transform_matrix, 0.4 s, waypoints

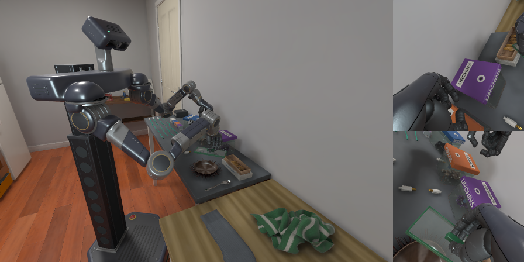R 500 100 108, 0 1 -100, 14 99 1, 7, tips 16 35 124, 21 58 126, 4 57 126, -13 51 122, -28 53 109. L 459 320 193, 0 0 -100, -100 1 0, 6, tips 17 -32 106, 18 -63 108, 6 -43 74, -10 -40 66, -21 -39 59. Base. Camera 531 -767 559, -12 92 -37, 99 13 1
right matrix: -0.991 0.137 0.001 0.500 0.137 0.991 0.006 0.100 0.000 0.006 -1.000 0.108; gripper: 0.007; thumb: 0.016 0.035 0.124; index: 0.021 0.058 0.126; middle: 0.004 0.057 0.126; ring: -0.013 0.051 0.122; little: -0.028 0.053 0.109
left matrix: -0.008 -1.000 0.002 0.459 -1.000 0.008 0.001 0.320 -0.001 -0.002 -1.000 0.193; gripper: 0.006; thumb: 0.017 -0.032 0.106; index: 0.018 -0.063 0.108; middle: 0.006 -0.043 0.074; ring: -0.010 -0.040 0.066; little: -0.021 -0.039 0.059
base: 0.000 0.000 0.000

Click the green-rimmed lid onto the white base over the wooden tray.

right matrix: -0.801 0.599 0.006 0.584 0.599 0.801 -0.002 0.084 -0.006 0.002 -1.000 0.111; gripper: 0.000; thumb: 0.016 0.047 0.120; index: 0.021 0.051 0.123; middle: 0.004 0.053 0.124; ring: -0.012 0.051 0.122
left matrix: -0.008 -1.000 0.002 0.459 -1.000 0.008 0.001 0.321 -0.001 -0.002 -1.000 0.193; thumb: 0.017 -0.031 0.106; little: -0.020 -0.038 0.058
